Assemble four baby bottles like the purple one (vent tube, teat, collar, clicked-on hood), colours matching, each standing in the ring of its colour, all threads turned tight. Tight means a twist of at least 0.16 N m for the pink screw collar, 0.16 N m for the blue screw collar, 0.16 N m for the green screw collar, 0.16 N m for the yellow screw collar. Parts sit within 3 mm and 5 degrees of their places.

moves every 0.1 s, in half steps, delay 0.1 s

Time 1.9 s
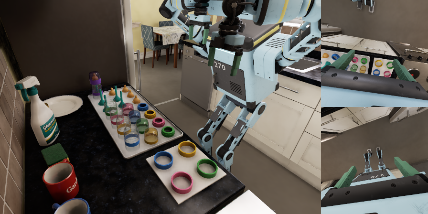C531 R549553512499600500453499588110e512516578 L557561419499600499547500412110e633509406

hold
R502492500e486518481 L500492500e503488506
R504476502498500502500e469540455 L502474502498500502500e508464517
R502460502e470544443 L502456502e513444523
R500454502e484532445 L502450502e508438521
R498460500e499508470 L500460500e502442518
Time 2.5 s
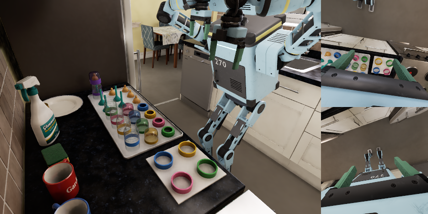C531 R550544513498600499452500588110e507524567 L558552419498600498547499412110e635498411

R498478498e505492493 L498480498e497460512
R496498496502500498500 L496502498502500498500e490484505
L496510498
hold
R500496500
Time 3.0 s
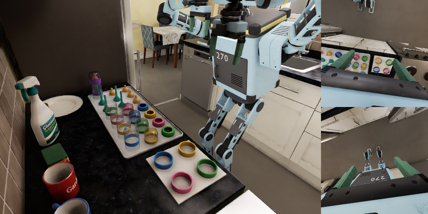C531 R549542512499600500453499588110e507524566 L557551419500600499547500412110e634493412

hold
hold
L500500500 B502502501
B505506504
B509511507
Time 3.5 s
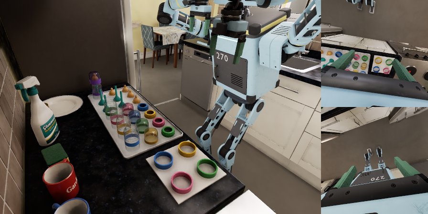C531 R548542510499600500452500588110e507523565 L558550417499600499547499412110e634493411

B513516510
B516520512
B519523514
B522526516
B524530518
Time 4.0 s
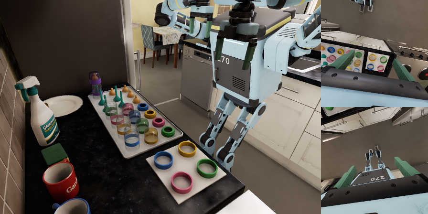C531 R547542493499600500448499585110e502523545 L560550400499600499551500414110e637493397

B526533520
B527534521
B529536522
B530537523
B530538523
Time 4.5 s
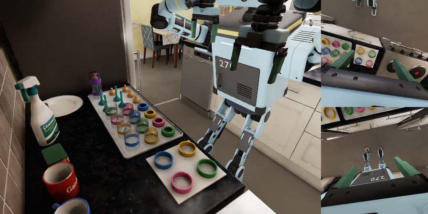C531 R546542463499600500441499581110e498523510 L567550371499600499558500419110e644493375

B530538523
B529537522
B528535522
B527534521
B526532520
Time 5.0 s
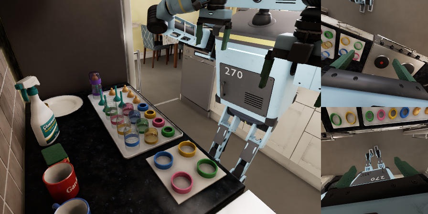C531 R549542428499600500434499575110e496523474 L578550339499600499566500424110e654493352

B524529518
B522526516
B519523514
B515519512
B512515509
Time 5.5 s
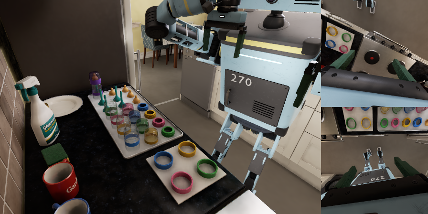C531 R551542409499600500430499571110e496523449 L585551321499600499569500428110e661493336

B509511506
B505506504
hold
hold
hold
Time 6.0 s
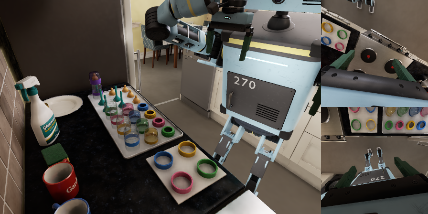C531 R552542405499600500429499570110e496523444 L587550318499600499570500429110e663493333

hold
hold
hold
L500500498
L499500492496500504500
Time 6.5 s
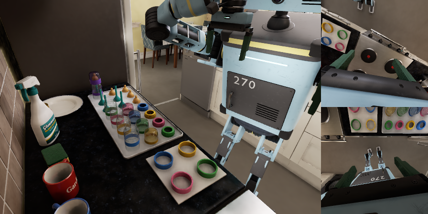C531 R552542404499600500429499570110e496523444 L587550317499600499570500429110e663493333

L500502482493502507500
L501502472489502509500
L500502464487502513500
L501500458484504516500
L501500452480506518500
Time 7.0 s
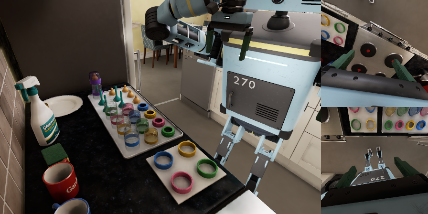C531 R552542404499600500429499570110e496523444 L587551308487598486568499427110e668495332

L500500446476506521500
L500496442474508523500
L498492440472510523500e544518497
L498490440469514526500e546520499
L496484444465516528500
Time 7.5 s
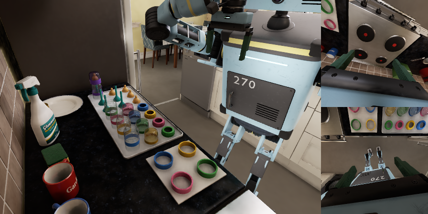C531 R552542404499600500429499570110e496523444 L587549293466588467562494422110e680501331

L494480448463520528500
L491474455461524530500
L488470465459526531500e550544497
L485462475455530529500e548542501
L486452485448534526500e546546501
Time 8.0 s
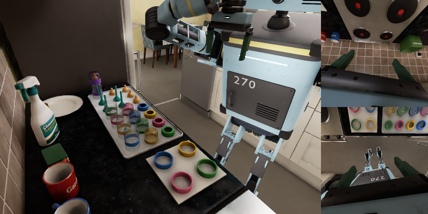C531 R552542404499600500429499570110e496523444 L584542283435558451545477414110e694512330

L487442493438538521500e542546501
L490434501427542516500e539542504
L492430515419542513500e535540504
L493436531417542511500e530542503
L495446549414542509500e528546501
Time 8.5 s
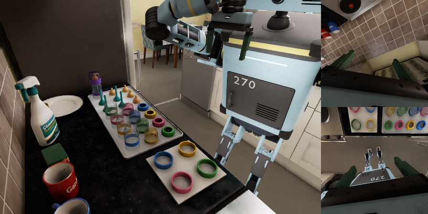C531 R552542404499600500429499570110e496523444 L581525286410513458520427435110e704524331

L497454565412540507500
L498466579412540507500
L502482590413540509500
L505496598413538509500
L509508602414538509500
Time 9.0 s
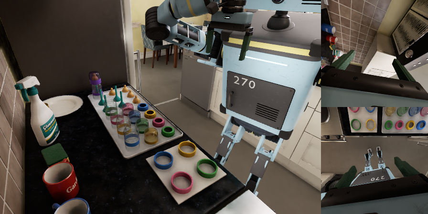C531 R552542404499600500429499570110e496523444 L581518309401485497515401506110e709536330

L513520603416538509500e503546494
L515534603421538511500e501546492
L518544597425538512500e495542490
L522550590427536512500e493534493
L523558582431536511500
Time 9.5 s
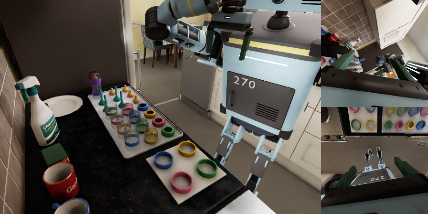C531 R552542404499600500429499570110e496523444 L586529338412492546540437566110e709548328

L524558576437534511500
L525562564443532508500e491524493
L526558554447530508500e489516493
L523556546453530509500e489518491
L522552538459526508500e489518493
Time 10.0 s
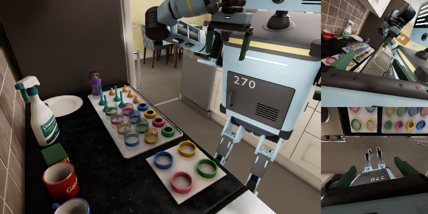C531 R552542404499600500429499570110e496523444 L592545354429514569566479572110e706555326

L519546528464524506500e487518491
L516542520470520503500e491518493
L514532515474516505500e491512495
L511526511480512504500
L507518507488508501500
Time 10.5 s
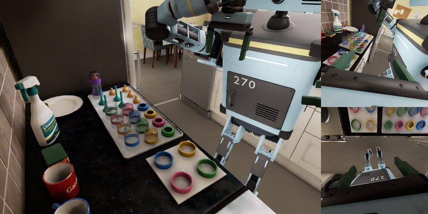C531 R552542404499600500429499570110e496523444 L596554358439528574577498564110e704558324

L505510506494506501500
hold
hold
hold
R492508497500504500500e494496515 L489502495498498498464
R479516494500508500500e491488529 L475506491498498496500
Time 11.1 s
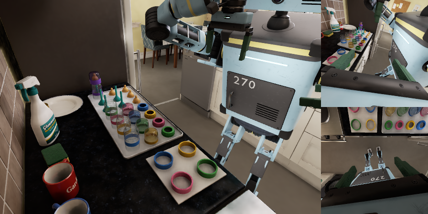C531 R552542404499600500429499571110e496523445 L596555359441531574578500562110e702561323

R459530488500516500500e483488548 L454512485495496494500
R440544484500524500500e480490558 L433518479493494493500
R425556480500530498500e479494565 L415522475491492491500
R419562477500532498500e480506554 L404524470489490489500
R417562477500532500500e478524541 L402524468489490489500
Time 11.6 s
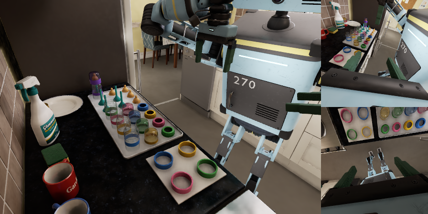C531 R537554400500600500446500584110e491522460 L579560353439539569575499566074e679573314

R417562477500534500500 L402526468489490489500
R417562477500534500500 L402524468489490489500
R417564477500534500462 L402526468489490489500
R415562477500534500500 L404526468489490489500
R417562477498534502500 L410524469489490489500
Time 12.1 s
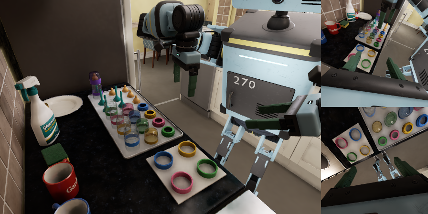C531 R511573393500600501478499598087e486533464 L550568344439554558568499573074e652573310

R417562477498534502500e492528505 L425520472491492491500
R417562475500532500500e496524496 L441516478493492495500
R419560475500532500500 L462510484494494497500
R423560476500532500500 L477506490
R436552481498526502500 L489504495
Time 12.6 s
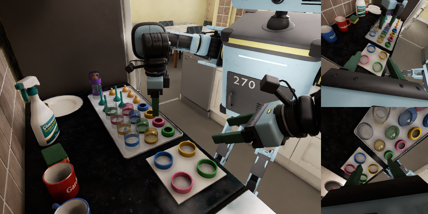C531 R490588387500600501507499600072e485541463 L536571339439561551564500576074e638571311

R450544485498520502500 L496502498
R469530489498514500500
R485518494500508500500
R494508497
R498504498
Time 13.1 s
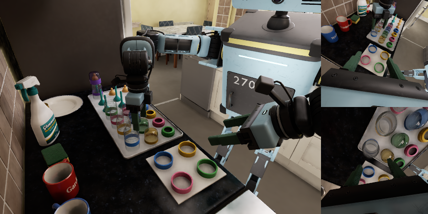C531 R480597384500600501521499598072e485544461 L535571339439561551564500577074e638571311

hold
hold
hold
R488504501
R474512505
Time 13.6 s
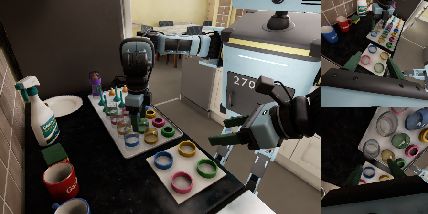C531 R478598384500600500521500598072e485545461 L535571339439561551564500577074e638571311

R462524506
R460530506
R474538505
R490540501
R498532500
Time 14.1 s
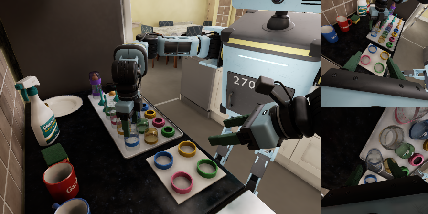C531 R472608386500600501521499598072e484549462 L535572339439561551564500577074e638571311

R500518500
R500508500
hold
hold
R500500500498500500478
hold
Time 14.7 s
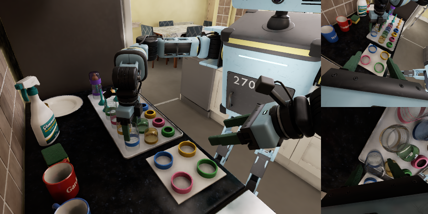C531 R472609386500600500521500598072e484550462 L535571339439561551564500577074e638571311

hold
hold
hold
hold
R502490500 L500500500526474477484
R504480498500498500500 L500500500552450456500
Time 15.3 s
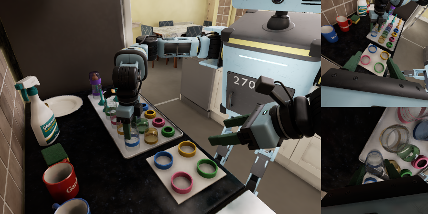C531 R472608386500600500521500598056e484550462 L535571339439561551552483583063e638570311

R513470491500494500500 L500498500561440449500
R528466481502486500500 L500500500561440449500
R547470469502478500500 L502500500561440449500
R560480459500472500500 L502500498561440449500
R566486457500468500500e514486460 L500498500561440451500
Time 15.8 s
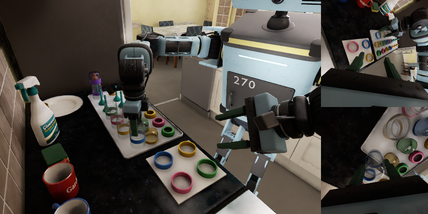C531 R481601379500600500505500600056e486547456 L535571339439562550490431572058e640567310

R570488456500466500500 L498500500561440449500
R568488457500468500500 L500500500563440449500
R562492459500472500500 L500500500561440449500
R551498466500476500500 L500500500561442449500
R538506476500482500500 L500500500561440449500
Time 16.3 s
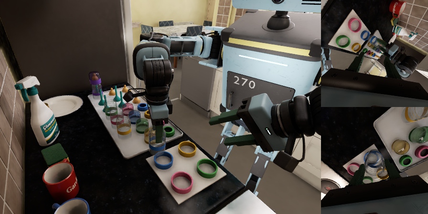C531 R499599368499600501477499597056e491545445 L535571339439561551430429503058e641564310

R521514486498490498500 L500500500561440449500
R509514493498494500500 L500500500557444454500
R504508498500498500500 L500500500537466470500
R502504498 L500498500
R500502500
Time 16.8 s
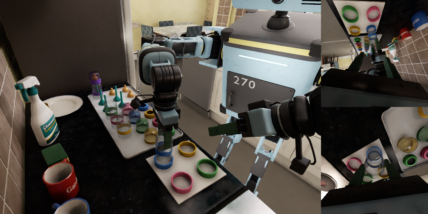C531 R502602366500600500472500596056e492546442 L535571339440561551421463451058e642561309

hold
hold
hold
R500502500
R500506500 L500500500500498500500
R498510500
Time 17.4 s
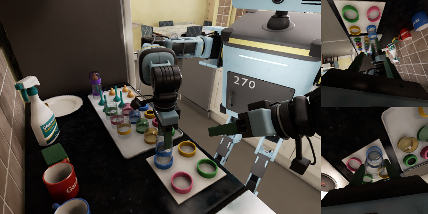C531 R502602366500600500472500596056e491547442 L535571339439561550421462451058e642561309

R498510500
R500510500
R500512500
R500512500
R500512500
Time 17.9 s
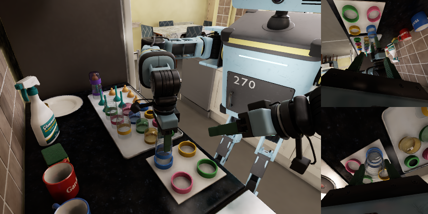C531 R501606366500600500472500596056e491548442 L535571339439561550421462451058e642561309

R500510500
R502510500
R500510500
R500510500
R500508500
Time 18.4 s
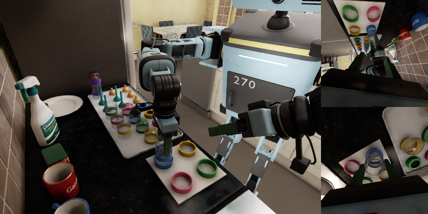C531 R502608366500600500472500596056e491550442 L535571339439561550421462451058e642561309

hold
hold
R500504500500500500514
hold
R500502500
hold
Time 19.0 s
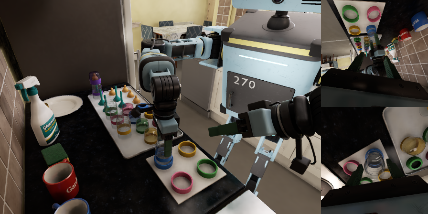C531 R502609366500600500472500596070e491550442 L535572339439561550421462451058e642561309

hold
R500488500
R500474500
R498456502
R497442506
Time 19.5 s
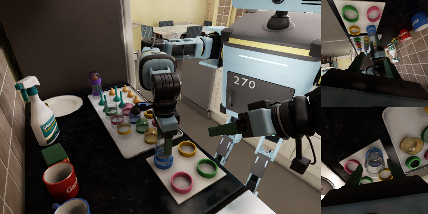C531 R502605366500600500472500596070e491548443 L535571339439561550421462451058e642561309

R488448521500502500500
R478468541500504500500
R463486566500508500500e475486565
R453496586500510500500 L498500502
R450500594500512500500 L495500511
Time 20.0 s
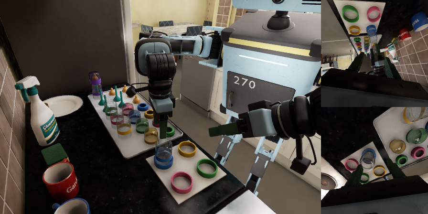C531 R494595380499600500477500597070e486543457 L535571339439561550421462451058e642561309

R448504596502512500464 L488500521
R448504594502510500500 L478496543
R448506594500510500500 L466494562
R448506596500512500500 L458494579
R446506596500512500500 L453492590500502500500
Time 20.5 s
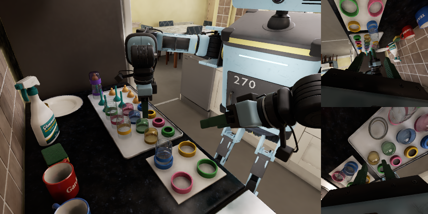C531 R480596406499600500488500599034e482546484 L528571352439561550421462451058e634560311

R448506596502512500500e510500589 L452492594
R448506594502510500500 L452492592
R448504594500510500500 L452492592
R448506596500512500500 L452494592
R446506596500512502500 L451492590500500500500e431474536
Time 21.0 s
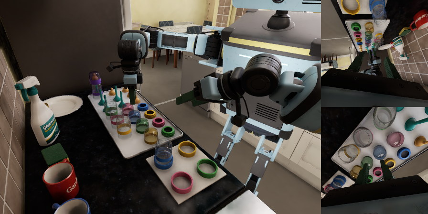C531 R467598430500600500497500600034e487548507 L515569375439561551421462451058e615555318

R448506596502512502500 L455494585
R450506594502510500500 L462494573
R449504590500510500500 L470494560500500500500
R456506579500510500500 L478496541
R466508562500508500500 L486498524
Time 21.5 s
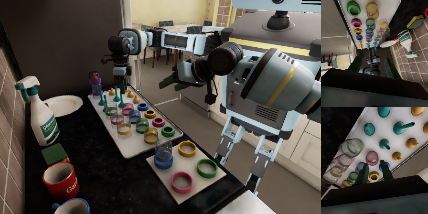C531 R453599456500600500508500600034e493550523 L505567395440562550421462452058e601551327

R478508541 L495498509
R486508522502502502500 L500500502
R493506511
R496502504500502500500 L500500500
hold
